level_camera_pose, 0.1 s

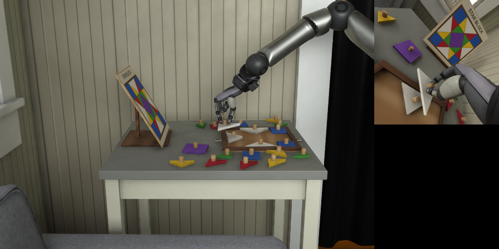R 111 338 1272, -1 100 0, -98 -1 22, 3, tips 13 27 105, 14 47 106, 5 38 53, -9 35 48. Base. Camera 406, -1 27 96, 100 2 0
R528584568499600500402499522003t500500500i500500500m500500500r500500500 B500500500

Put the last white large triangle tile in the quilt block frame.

R540584567500600500400500502000t501510497i501489496m500499500r500501499
